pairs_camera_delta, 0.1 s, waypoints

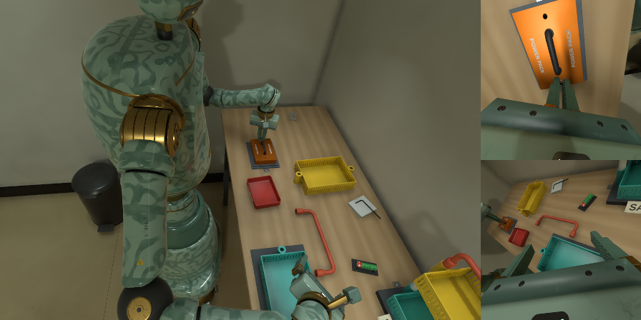R 198 292 684, 37 -6 93, 66 72 -22, 110. L 91 -98 1208, -7 70 72, -95 -26 16, 7. Base. Camera 861, 7 -68 -73

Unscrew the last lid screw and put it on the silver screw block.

R: position x=+0 y=+0 z=+0 | L: grip=-7 | base forward=+0 left=+0 turn_left=+0.0
